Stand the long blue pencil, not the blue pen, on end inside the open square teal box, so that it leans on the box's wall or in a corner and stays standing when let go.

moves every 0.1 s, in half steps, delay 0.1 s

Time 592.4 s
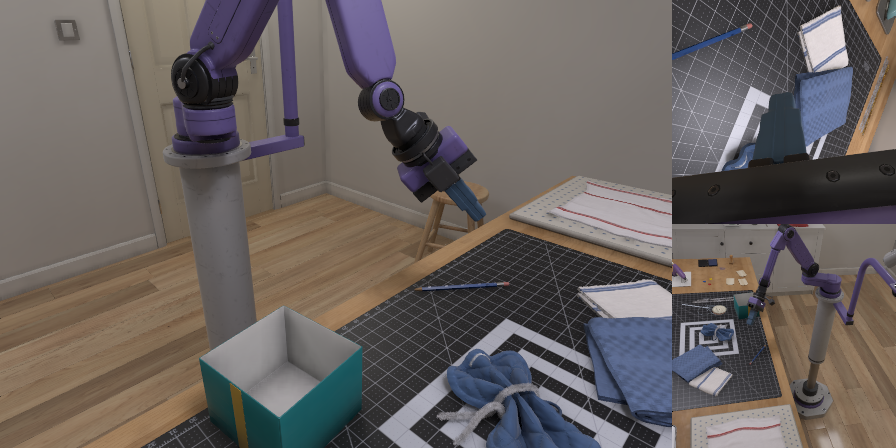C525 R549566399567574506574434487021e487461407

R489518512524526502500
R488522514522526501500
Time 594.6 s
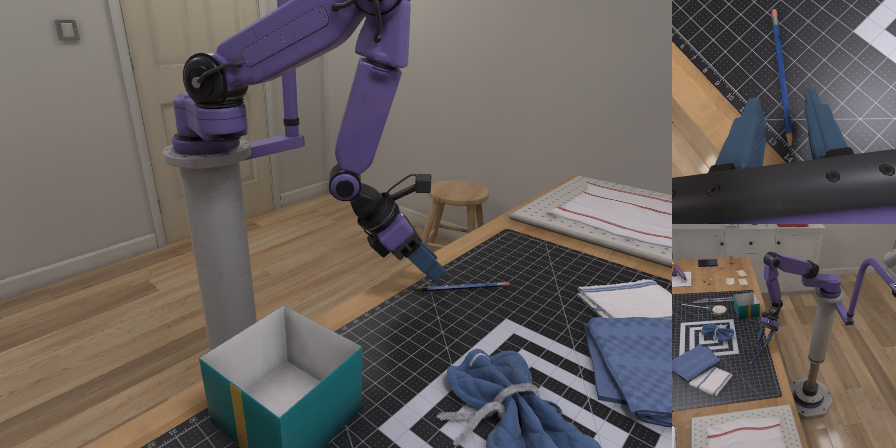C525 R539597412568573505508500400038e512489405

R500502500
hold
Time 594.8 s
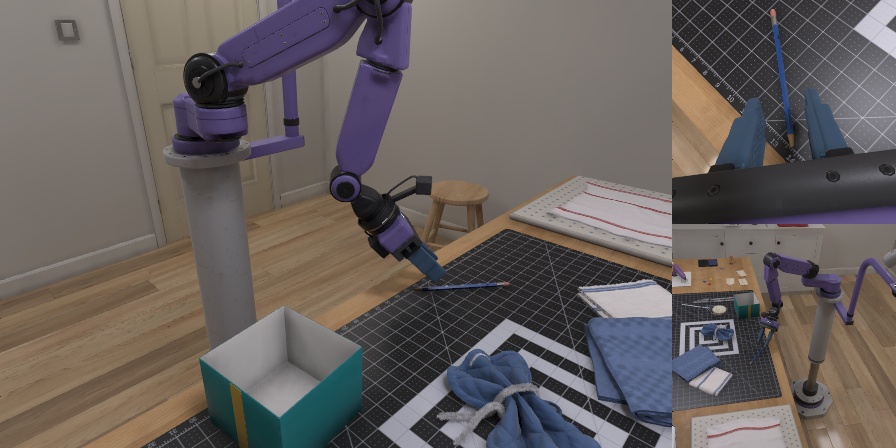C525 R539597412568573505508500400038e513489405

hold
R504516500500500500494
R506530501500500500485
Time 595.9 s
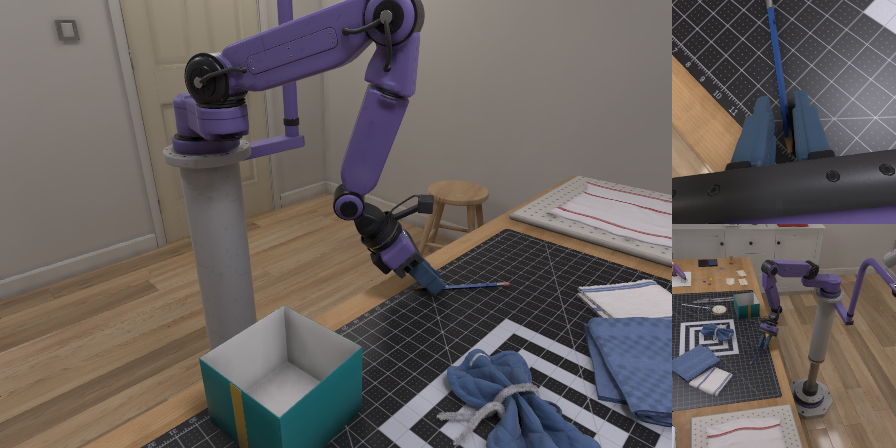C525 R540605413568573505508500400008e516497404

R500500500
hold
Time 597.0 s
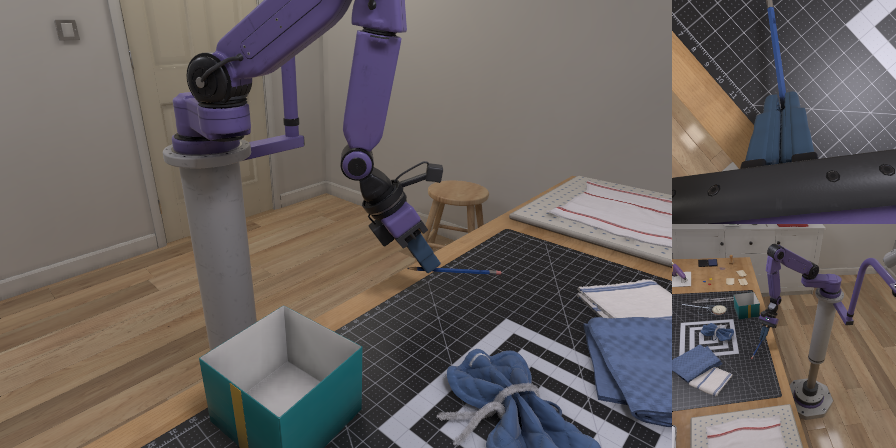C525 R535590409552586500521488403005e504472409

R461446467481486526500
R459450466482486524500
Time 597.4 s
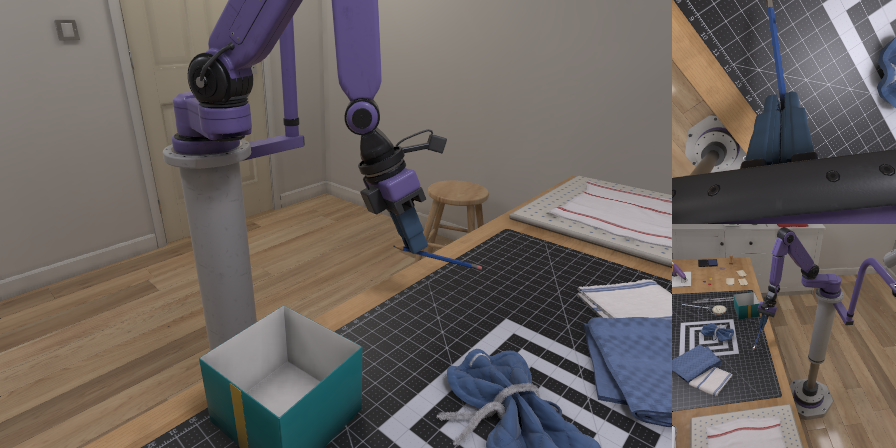C525 R526579401535593493535480409005e490458412

R466466470486490517500
R468470471487492516500
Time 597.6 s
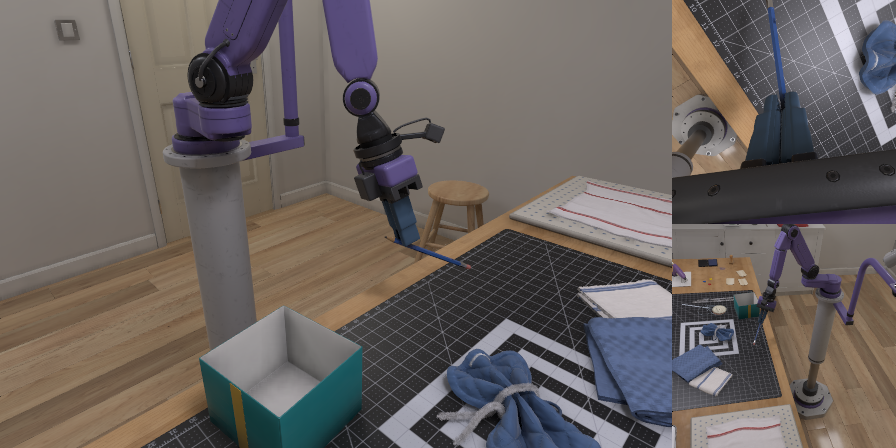C525 R522574397529595489540477411005e486455414

R468470471487492516500
R466470470488490516500
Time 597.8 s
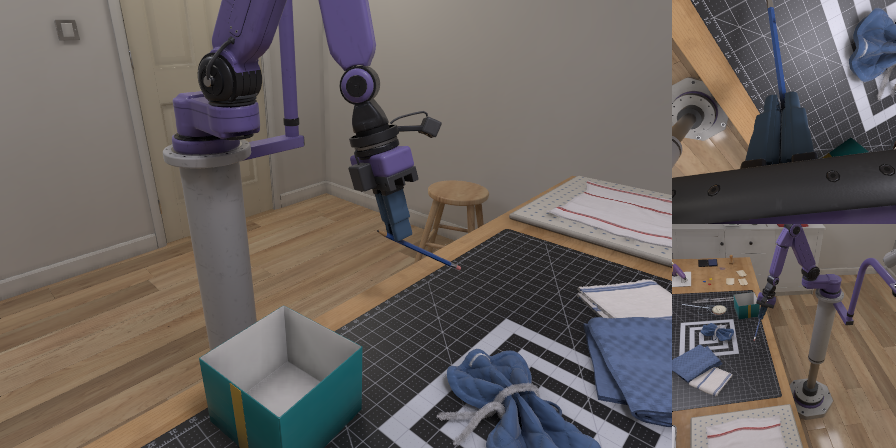C525 R518571394524596485544476414005e485452417

R464466466488490516500
R463466463487492516500
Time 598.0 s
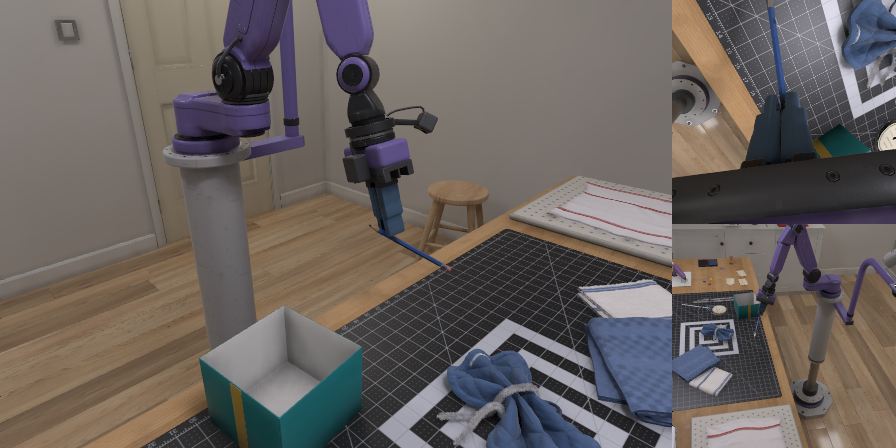C525 R514568391519597482550475417005e481450419

R454462456484490521500
R442458447482486524500
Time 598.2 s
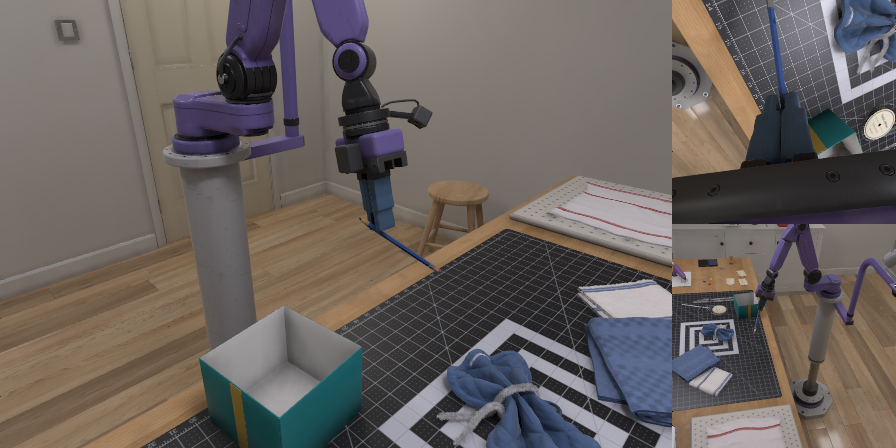C525 R510564387513597478554474420005e478449422

R436456442479484525500
R436458439479484525500
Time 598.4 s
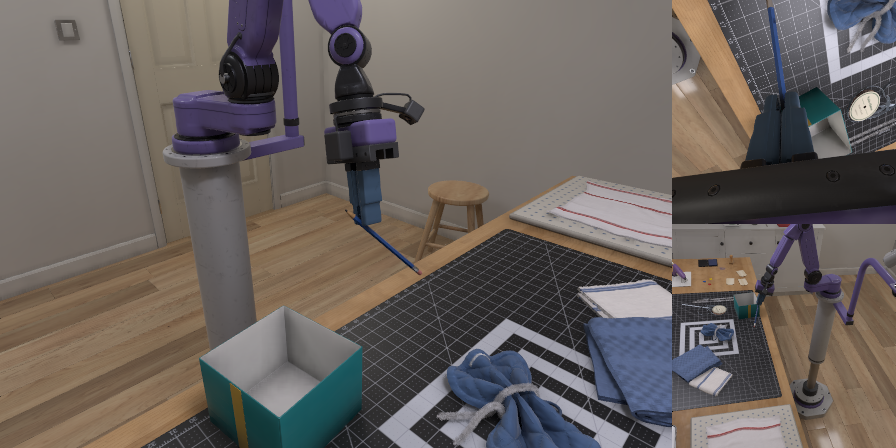C525 R503559381506596471561474425005e473447424

R436462439481486526500
R434466438481486526500
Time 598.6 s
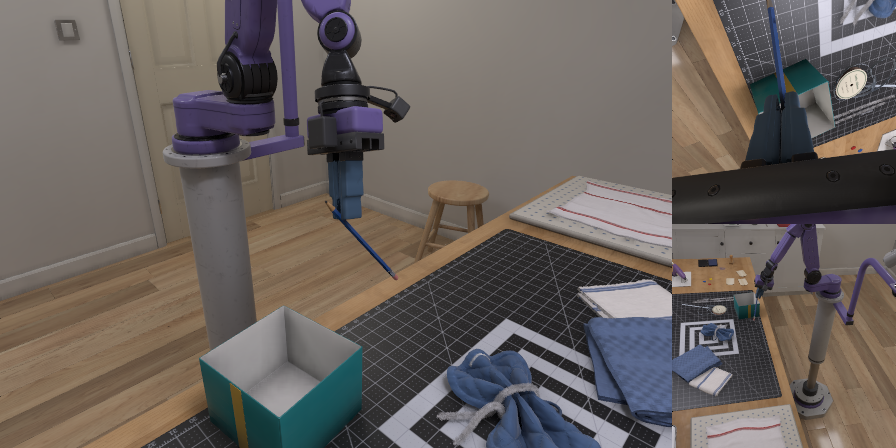C525 R496554374499593464568475431005e470447425

R433470435479484525500
R435474436479484525500
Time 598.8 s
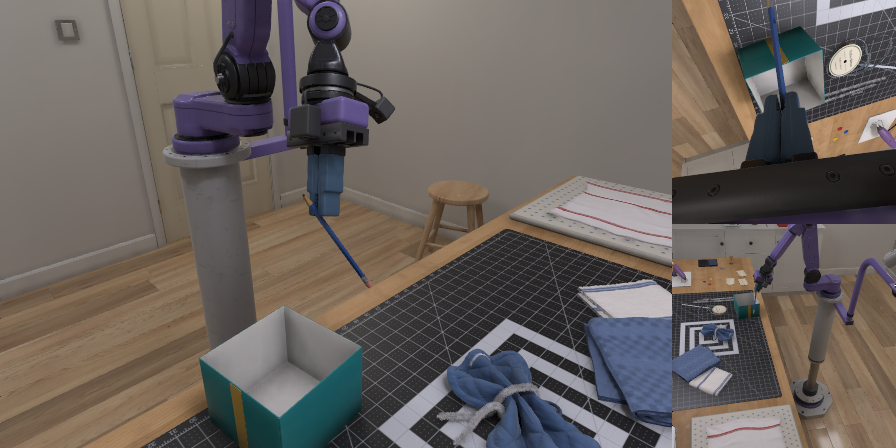C525 R488551367492590457574477437005e468446425

R434478438479486525500
R434482438479486525500
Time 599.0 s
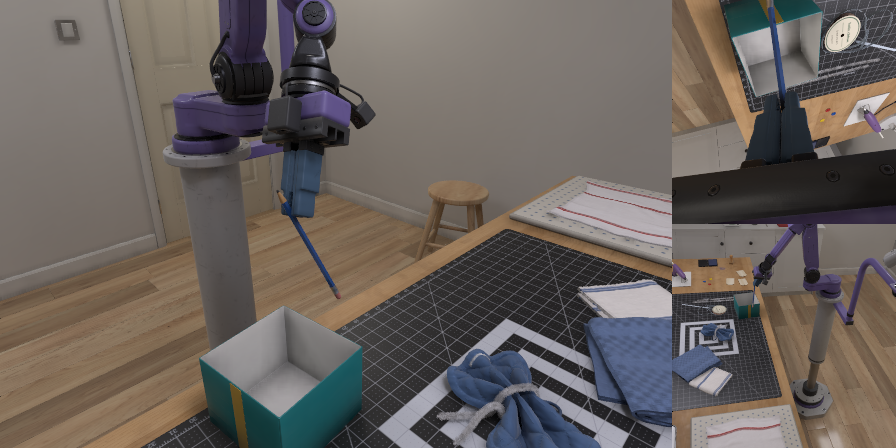C525 R481548360486585450580480444005e466446423

R440488444482486524500
R448492450484488521500
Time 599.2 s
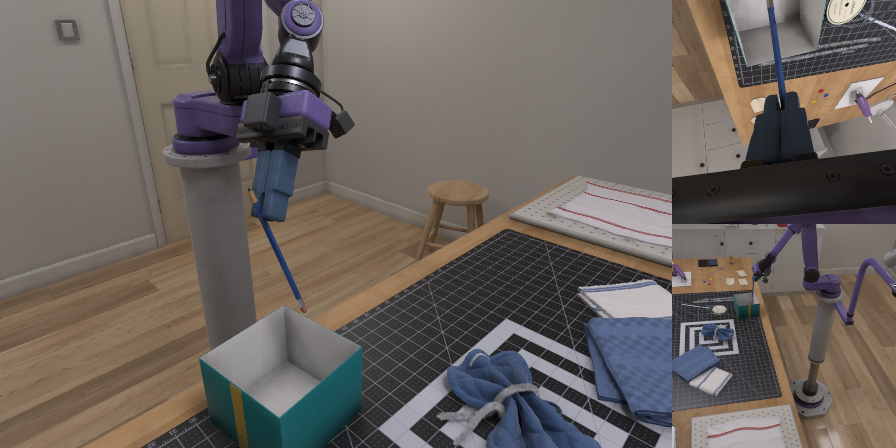C525 R474546353481580443585483449005e465447420

R460496461487490516500
R473500474491492511500
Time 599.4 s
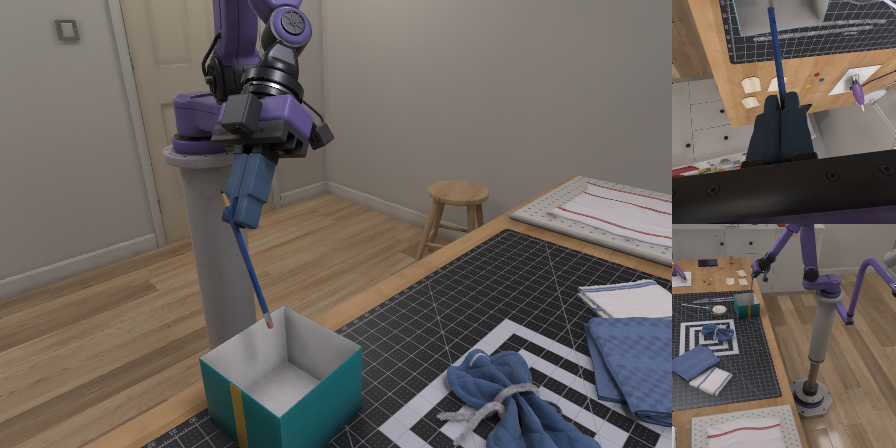C525 R469546349479576439587486453005e464447419

R487500486496496507500
R496500495
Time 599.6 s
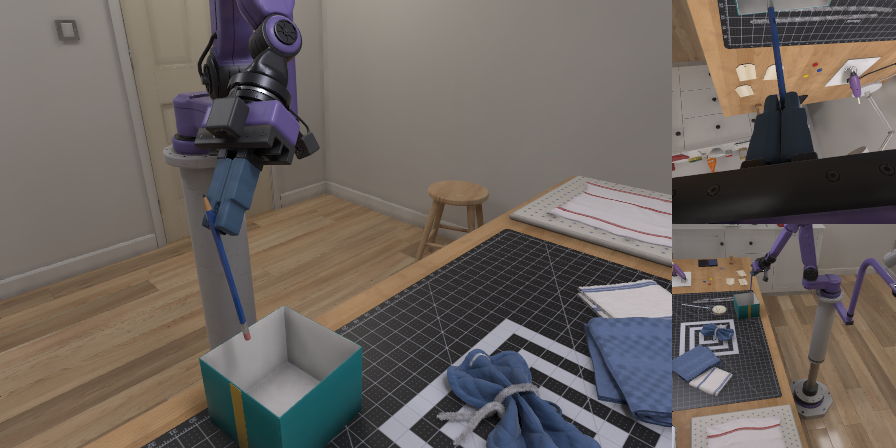C525 R466546346477573435589489456005e464447415

hold
hold
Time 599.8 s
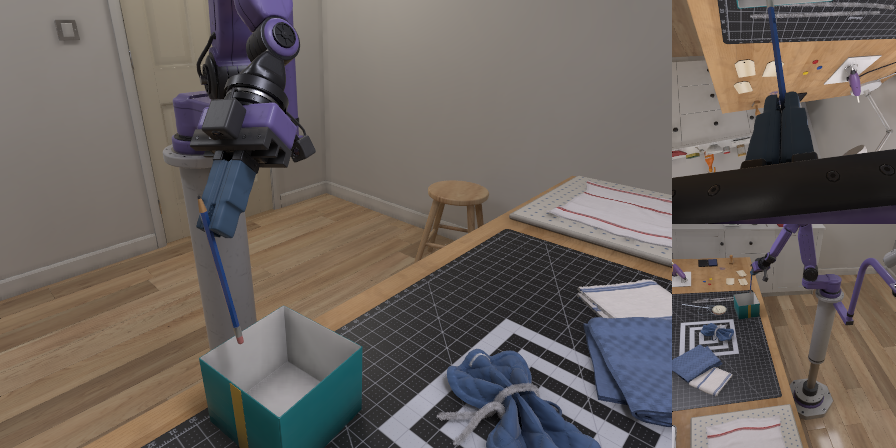C525 R466546345477572435589489457005e464447415

R497528501
R493560501
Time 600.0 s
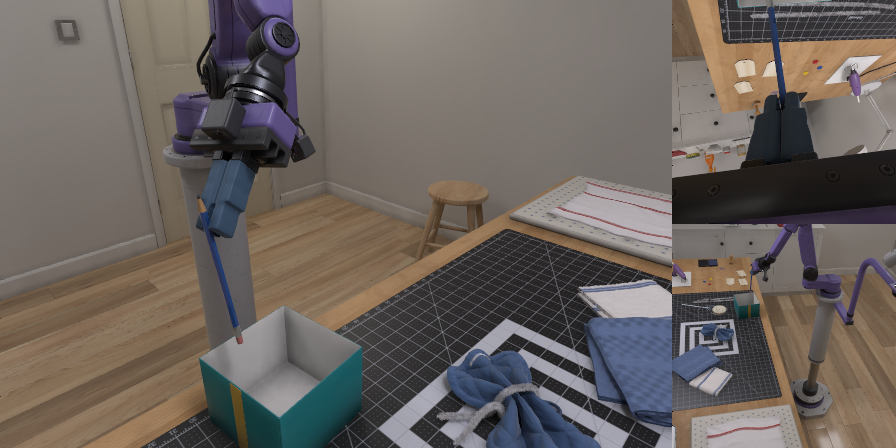C525 R465548345477572435589489457005e464448413

R484582500499500502500
R479592500
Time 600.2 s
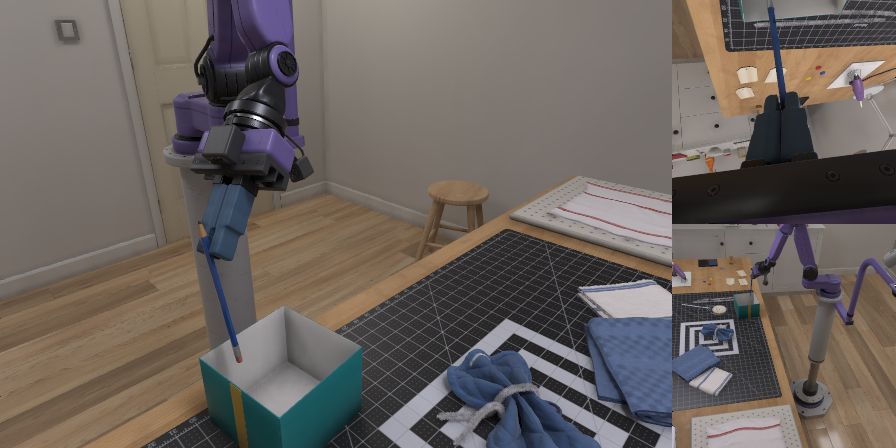C525 R464557345476572435590490457005e468452403

R480580498
R482560499501500498500
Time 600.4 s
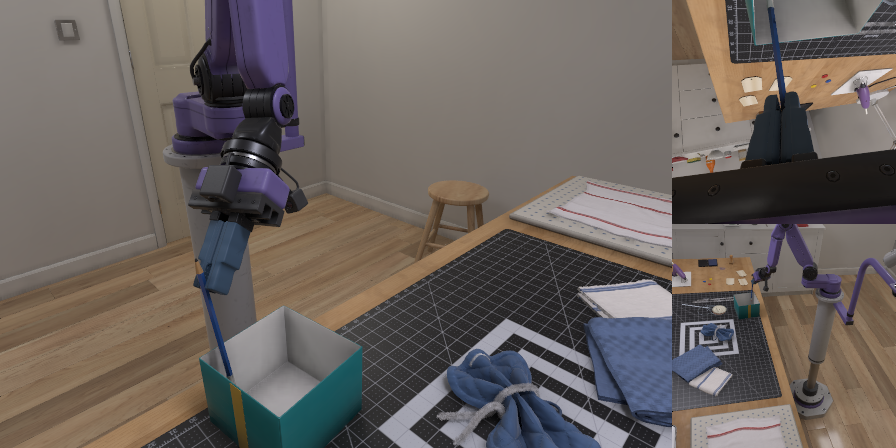C525 R461567345476572434590490457005e471459392

R488540500
R493526501
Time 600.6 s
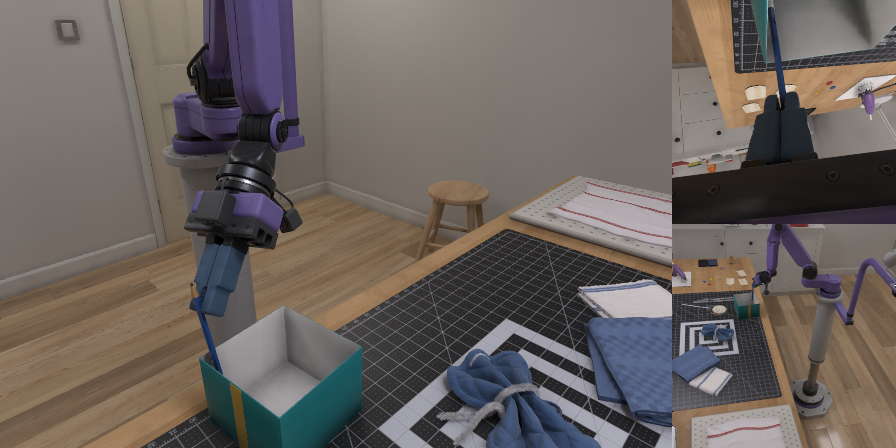C525 R460571345477572435590490457005e472463386

R496516500
R497508498
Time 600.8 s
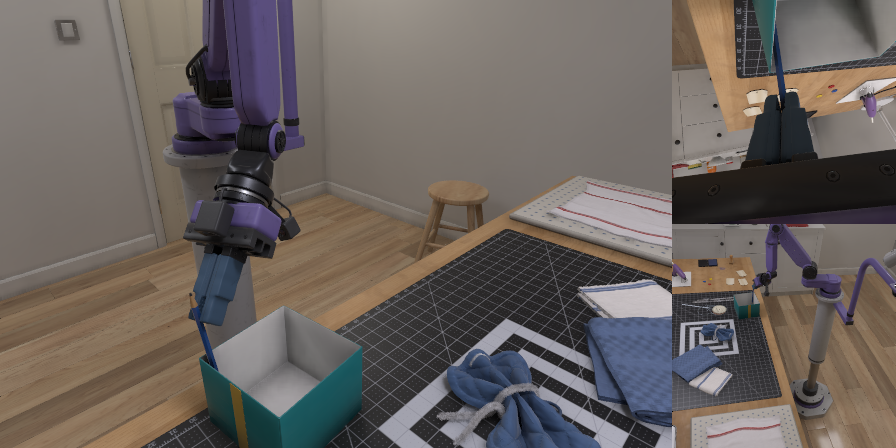C525 R459573345477572435590490457005e472465384

R498502499
hold
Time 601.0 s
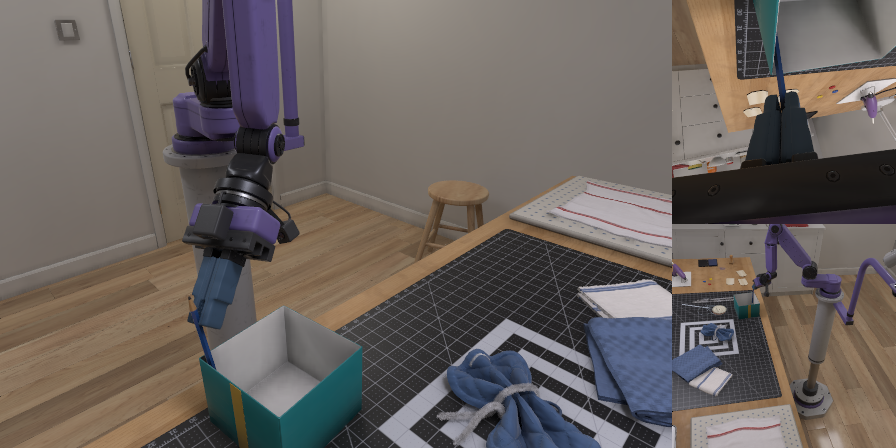C525 R459573345477572435590489457005e472465384

hold
R500502500500500500521
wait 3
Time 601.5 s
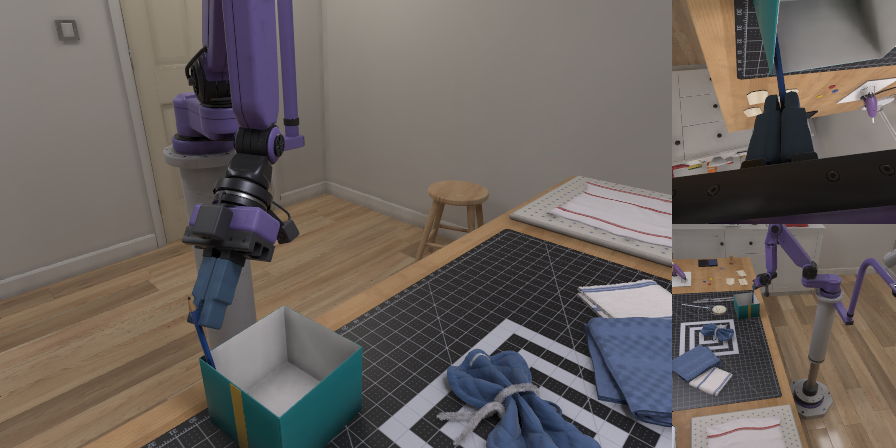C525 R459574345477572434590489457005e472465384

hold
hold
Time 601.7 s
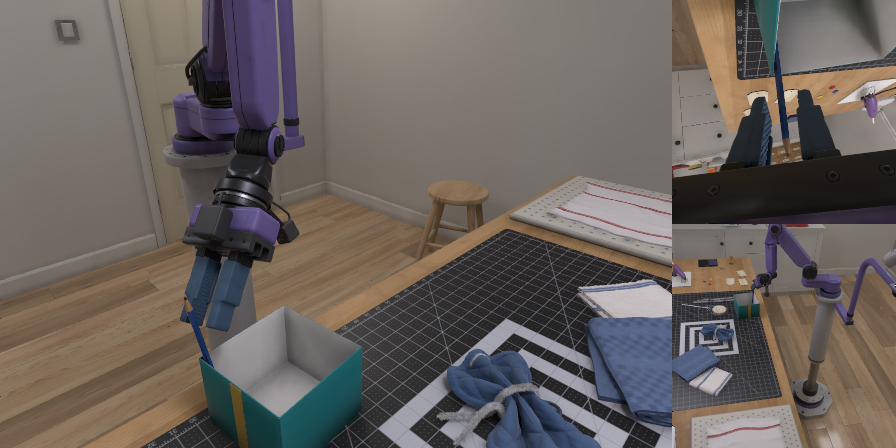C525 R459574345477572435590489457026e472465384

R502492505500500500511
R503480511
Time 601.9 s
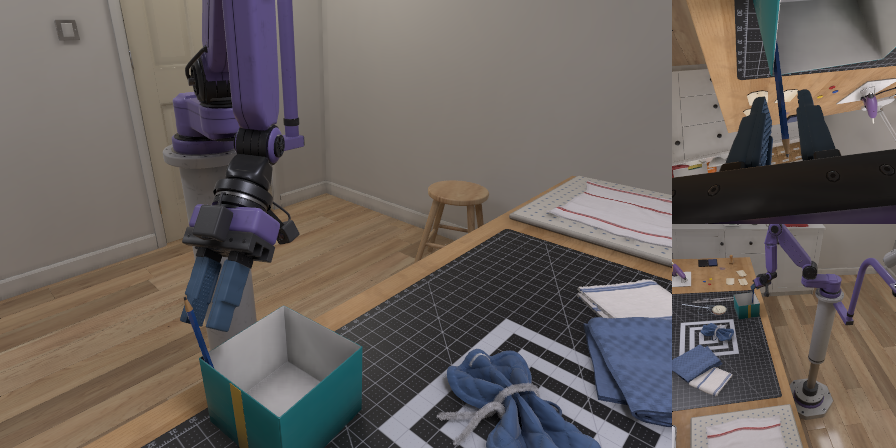C525 R459574345477572435590489457037e472464385

R507472513500500500514e495474545
R506462517e495466571
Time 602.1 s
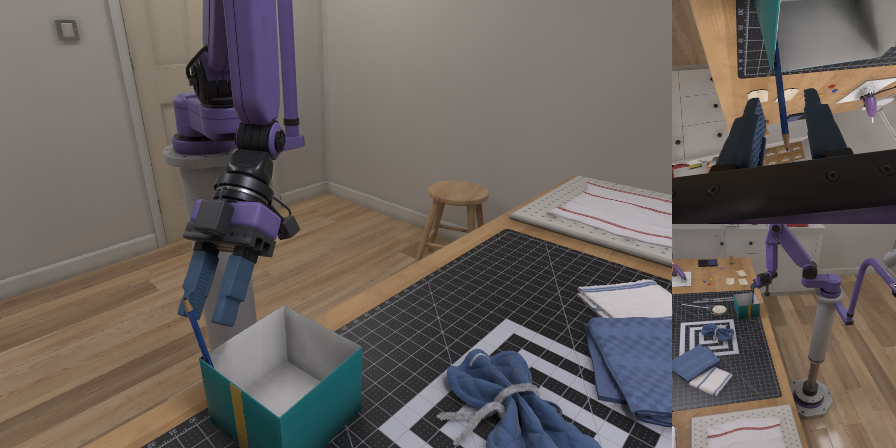C525 R460571346477572435590489457050e472462388

R509446528e495454600
R510432535500500500514e494448621
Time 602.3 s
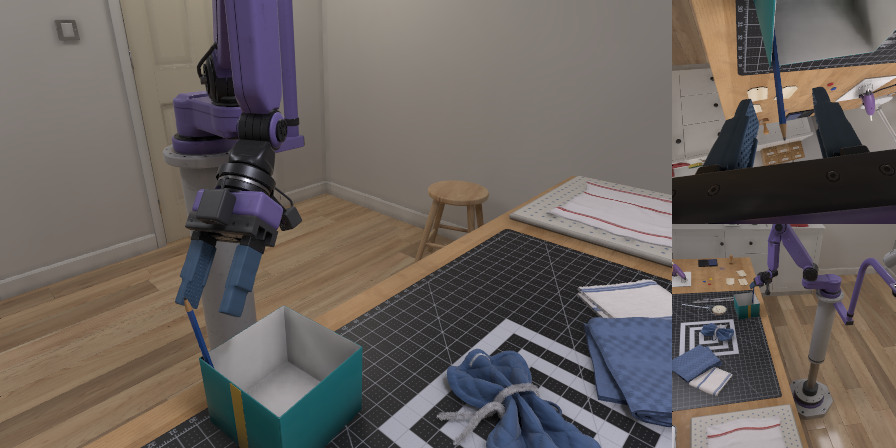C525 R461567348477572435590489457051e471458398

R511424538e494448630
R513420539e493456631
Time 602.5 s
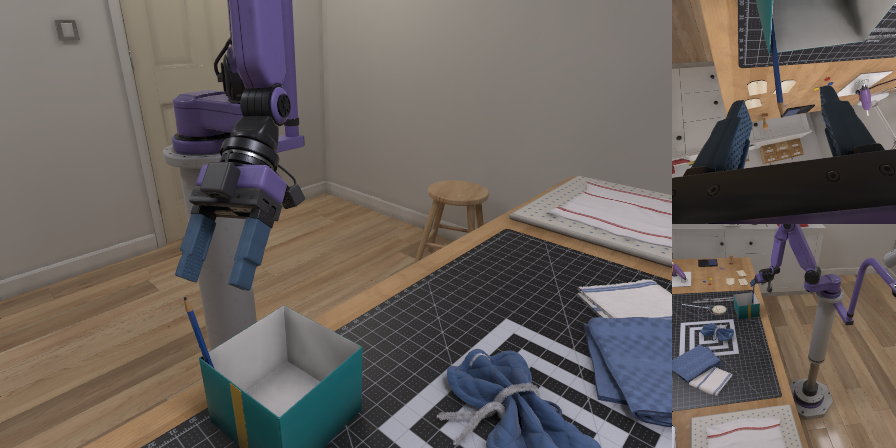C525 R462561351477572435590489457065e471454405

R511430534e494468613
R509448525e496482585
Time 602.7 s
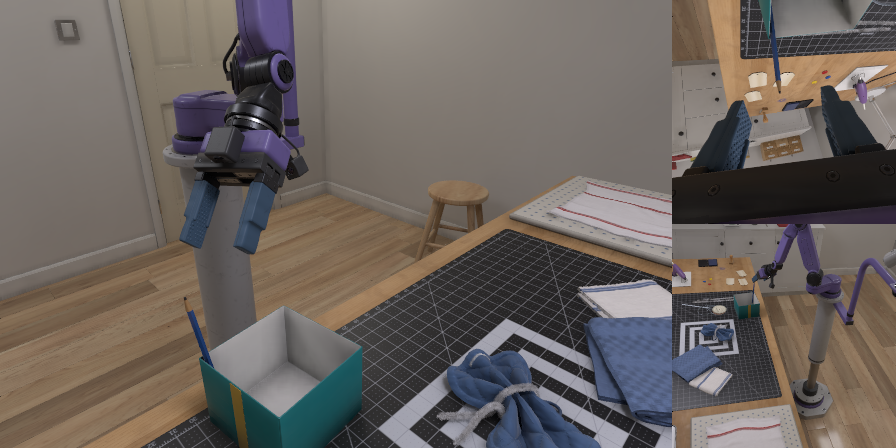C525 R464550357477572435590489457065e469448426

R504472514
R502490505
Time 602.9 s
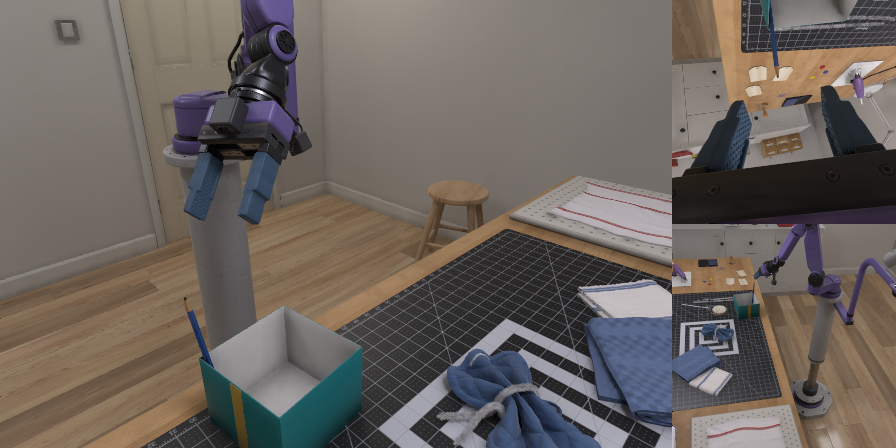C525 R464545359477572435590489457065e469447432

R500500500
hold
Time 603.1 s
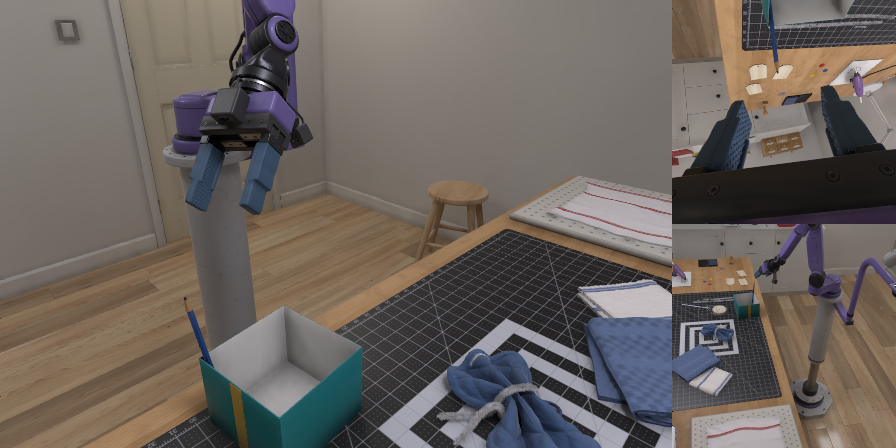C525 R464545359477572435589489457065e469447432

hold
hold
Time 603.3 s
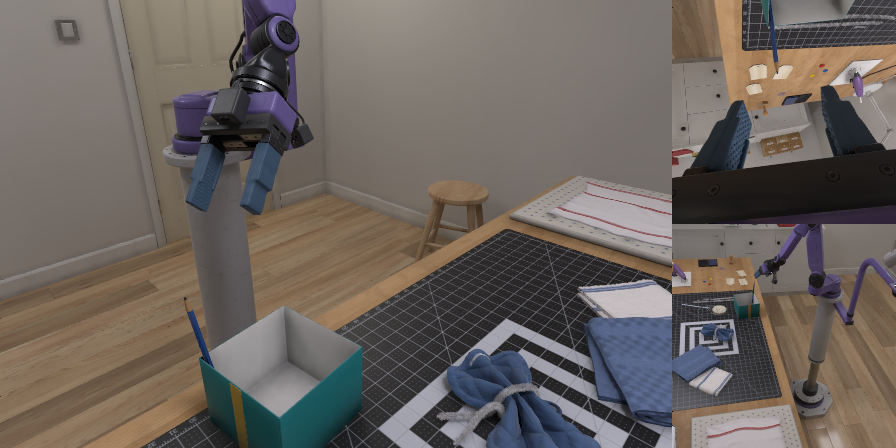C525 R464545359477572435590489457065e469447432

hold
hold
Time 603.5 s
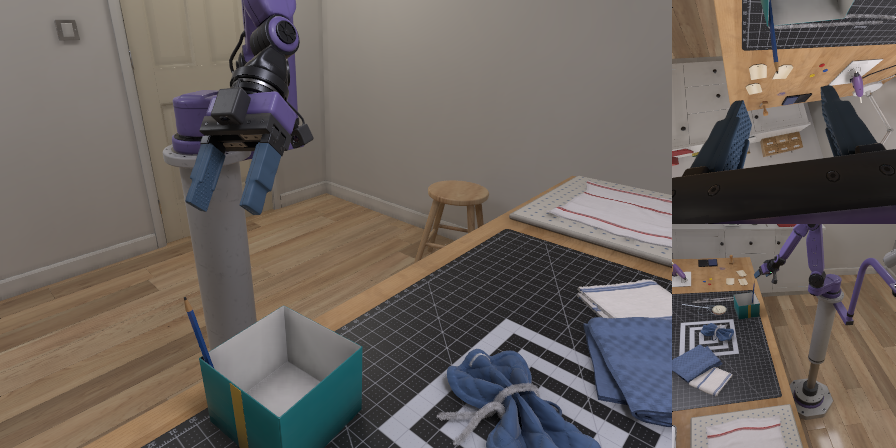C525 R464545359477572435590489457065e469447432

hold
hold
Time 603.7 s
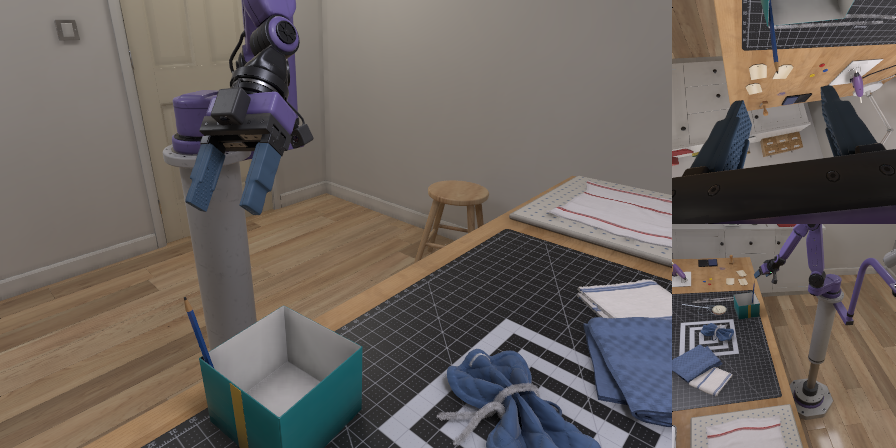C525 R464545359477572435589489457065e469447432

hold
hold
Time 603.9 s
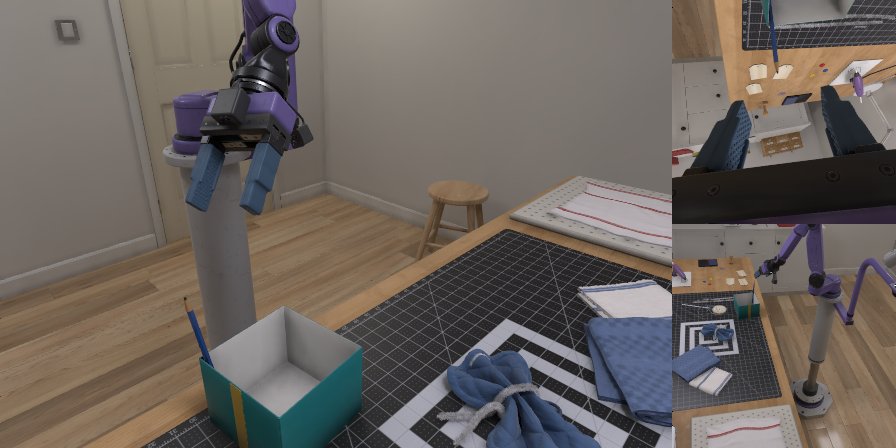C525 R464545359477572435589489457065e469447432

done
